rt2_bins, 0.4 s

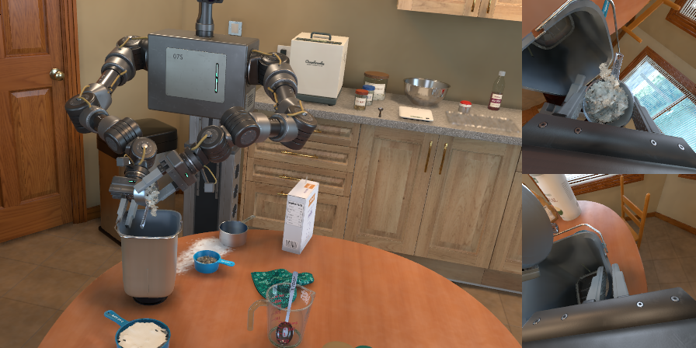R 738 31 205, 78 10 -62, 13 -99 0, 12. L 750 100 301, 48 -66 -58, 69 -11 71, 73. Camera 1870 606 868, -91 -18 -38, -23 97 8

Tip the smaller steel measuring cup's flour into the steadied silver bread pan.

0 128 128 128 128 128 128 255 128 133 130 82 129 128 109
